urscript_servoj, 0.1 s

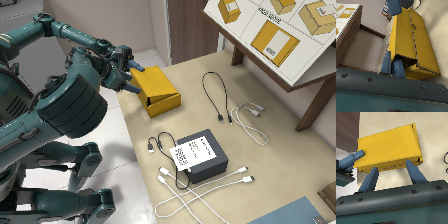R joints 119 21 -110 119 68 -69 102, 463 -16 120, 63 10 -77, 8 -99 -7, 66. L joints 75 57 -92 107 -2 10 2, 523 81 88, 47 -87 -17, -31 2 -95, 6. Torso joints 265. Base. Camera 371 -609 624, 22 62 -75, 91 -42 -8
servoj([2.0714, 0.3615, -1.9190, 2.0767, 1.1858, -1.2058, 1.7870]) # right
rq_move(103) # right
servoj([1.3040, 0.9947, -1.6127, 1.8695, -0.0360, 0.1732, 0.0419]) # left
rq_move(242) # left
set_torso([0.265])
set_base([0.000, 0.000, 0.0000])

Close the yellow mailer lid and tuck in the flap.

servoj([2.0713, 0.5067, -1.9022, 2.0601, 1.3013, -1.1049, 1.5962]) # right
rq_move(47) # right
servoj([1.3003, 0.9964, -1.6123, 1.8696, -0.0353, 0.1734, 0.0413]) # left
rq_move(254) # left
set_torso([0.264])
